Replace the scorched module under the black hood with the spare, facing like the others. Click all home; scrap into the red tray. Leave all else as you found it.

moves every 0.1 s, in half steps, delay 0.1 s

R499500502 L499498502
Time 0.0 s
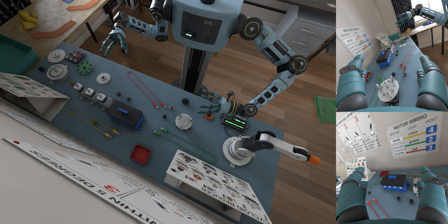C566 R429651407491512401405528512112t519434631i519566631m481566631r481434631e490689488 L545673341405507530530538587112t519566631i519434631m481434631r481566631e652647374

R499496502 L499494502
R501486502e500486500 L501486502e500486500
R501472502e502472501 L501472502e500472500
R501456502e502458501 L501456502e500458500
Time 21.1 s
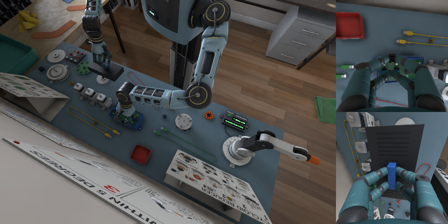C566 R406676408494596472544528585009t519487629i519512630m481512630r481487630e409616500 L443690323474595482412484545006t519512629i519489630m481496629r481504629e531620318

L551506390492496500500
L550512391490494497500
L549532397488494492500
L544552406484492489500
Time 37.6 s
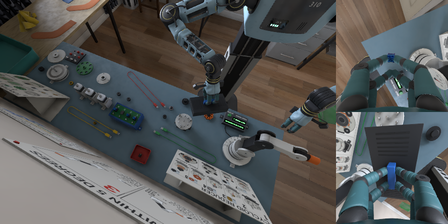C566 R555676344511596474489528595009t518486630i519512630m481512630r481487630e506616421 L650679308497597477422484440006t519509629i519486631m481497630r481506630e722616345

L495406563488544505500
L464428565491546504500
L429456562495544503500e470496473
L405482559500542500500e437512456
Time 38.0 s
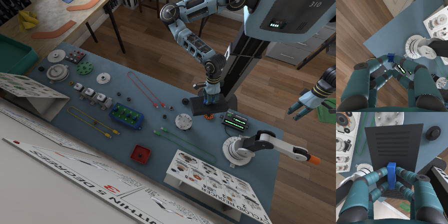C566 R556676344511596474489528595009t518486630i519512630m481512630r481487630e506616421 L647663319487595471410477464006t519509629i519486631m481497630r481506630e730610348

L394494556501540498500e419518449
L392498547499538498500
L396498532494538498500
L409500513492534498500
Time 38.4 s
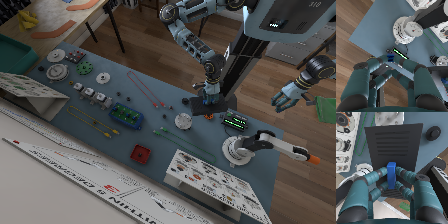C566 R555676344511596474489527595009t518486630i519512630m481512630r481487630e506616421 L628662328482595474403478487006t519509629i519486631m481497630r481506630e717612340

L434498492492526498500
L461498485494518500500
L485498488
hold
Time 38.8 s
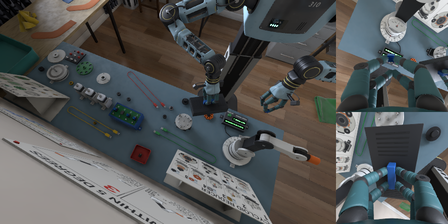C566 R555676344511596474489528595009t518486630i519512630m481512630r481487630e506616421 L616662327480594474402480504006t519509629i519486631m481497630r481506630e704613335

hold
hold
L501500502
B500498499
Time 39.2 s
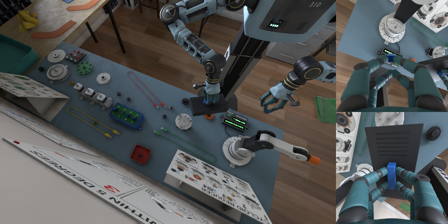C566 R555676344511596474489528595009t518486630i519512630m481512630r481487630e506616421 L616662326479594473402479504006t519509629i519486631m481497630r481506630e704613335

Lt500471481i500547457 B502494497
B504488494
B505480490
B506473486
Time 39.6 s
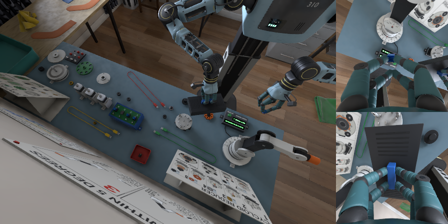C566 R551676345510596474490527596009t518486630i519512630m481512630r481487630e504616422 L612662326478594474403478506006t519509629i519487631m481497630r481506630e701613334

B508468483
B510462480
B511457477
B511452475
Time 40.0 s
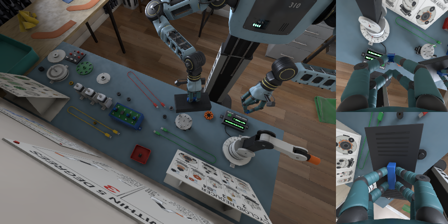C566 R531676349509596473495528596009t518486630i519512630m481512630r481487630e489616428 L590662327477594475403479511006t519509629i519487631m481497630r481506630e682613330

B512448473
B513444471
B514441470
B515439469
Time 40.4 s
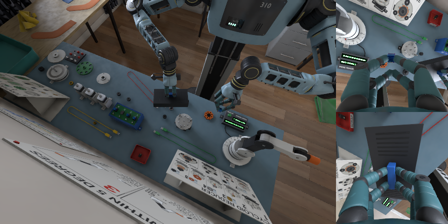C566 R500676357506596472504528596009t518486630i519512630m481512630r481487630e467616439 L558662330475594477404479519006t519509629i519487631m481497630r481506630e650613325

B515438467
B515437467
B515437467
Lt500472482i500547456 B514438468
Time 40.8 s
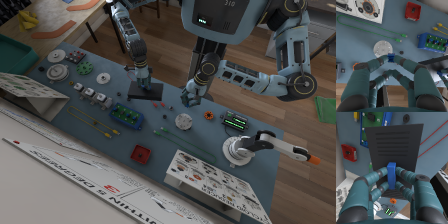C566 R465676369504596472513528595009t518486630i519512630m481512630r481487630e441616455 L520662337473594480407479529006t519509629i519487631m481497630r481506630e612613323

B514439469
B514442470
B513445471
B512448473
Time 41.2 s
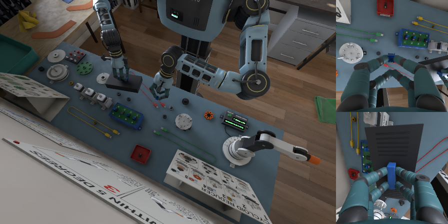C566 R433676385501596471522528594009t518486630i519512630m481512630r481487630e417616473 L484662348471594482410479538006t519509629i519487631m481497630r481506630e575613325

B512452475
B511458478
B509463481
B507468483
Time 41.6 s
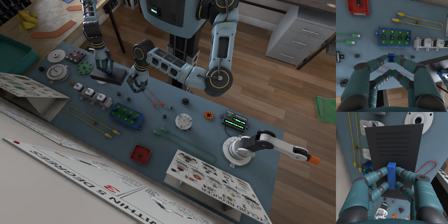C566 R410676399499596471529528592009t518486630i519512630m481512630r481487630e399616488 L458662358470594484413479544006t519509629i519487631m481497630r481506630e545613329

B506475486
B505482490
B503488494
B502494498
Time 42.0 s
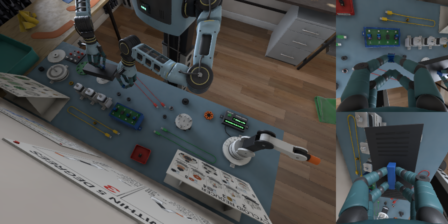C566 R399676407498596471533528590009t518486630i519512630m481512630r481487630e390616497 L445662364469594486414479547006t519509629i519487631m481497630r481506630e530613332

hold
hold
hold
hold
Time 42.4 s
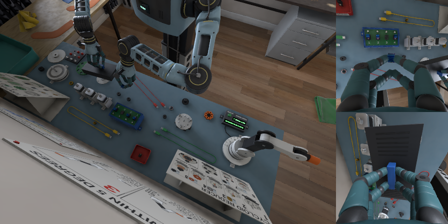C566 R399676407498596472533528590009t518486630i519512630m481512630r481487630e389616498 L445662364469594486415479548006t519509629i519487631m481497630r481506630e528613332

hold
L494512492497498495500
L487528480496498491500
L472550465492496483500i500547455
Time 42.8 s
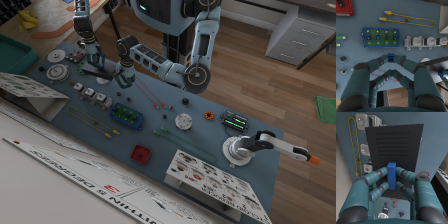C566 R398676407498596472533528590009t518486630i519512630m481512630r481487630e389616498 L444664363471594485414481547006t519509629i519487631m481497630r481506630e527614333

L461568454489494478500
L453582446487492474500
L451586443485492473500
L461586452485494477500
